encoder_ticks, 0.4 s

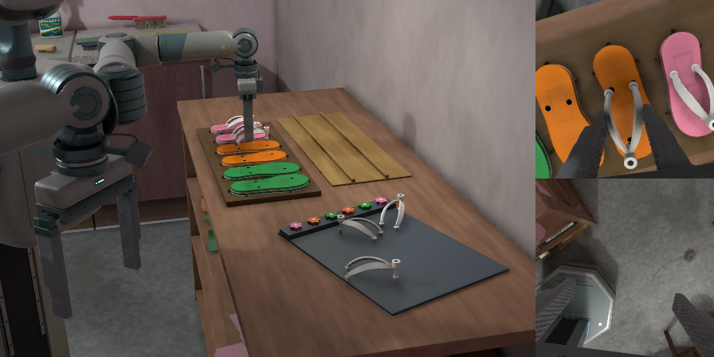R joints 120 56 -96 120 -66 98 -116, 473 -291 250, 0 0 -100, 0 -100 0, 128. L joints 91 135 -89 104 -90 92 2, 65 769 70, 0 0 -100, -55 84 0, 45. Torso joints 627. Base. Camera 1112 -925 753, -47 80 -38, 87 49 -3
3408,2689,954,3412,1292,3161,732,128,3086,3581,1036,3229,1019,3094,2073,45,627,0,0,2048

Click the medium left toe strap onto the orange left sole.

3408,2688,954,3412,1292,3161,732,128,3095,3579,1003,3227,1007,3070,2073,36,627,0,0,2048
